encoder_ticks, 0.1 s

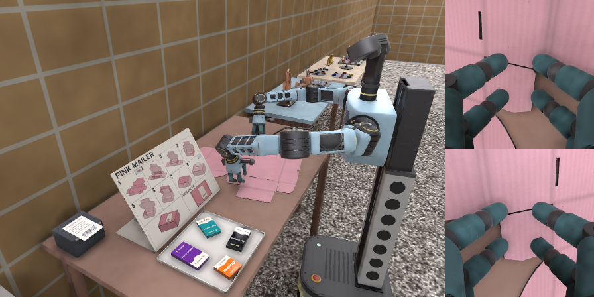R joints 74 47 -78 77 106 -82 -62, 526 -198 46, -12 44 -89, 5 90 44, 19, tips 19 -18 131, 19 18 131, -19 18 131, -19 -19 131. L joints 102 43 -121 77 -46 66 109, 525 189 47, -12 -45 -89, -5 89 -45, 20, tips 19 18 131, 19 -18 131, -19 -18 131, -19 19 131. Torso joints 601. Base. Camera 220 1323 789, 28 -84 -46, -95 -31 -2
2891,2586,1163,2927,3256,1120,1341,19,19,-18,131,19,18,131,-19,18,131,-19,-19,131,3210,2536,667,2926,1527,2797,3290,20,19,18,131,19,-18,131,-19,-18,131,-19,19,131,601,0,0,2048

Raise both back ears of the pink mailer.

2813,2606,1233,2865,3355,1187,1190,19,19,-18,131,19,18,131,-19,18,131,-19,-18,131,3115,2586,747,2871,1620,2762,3130,20,19,18,131,19,-18,131,-19,-18,131,-19,19,131,601,0,0,2048
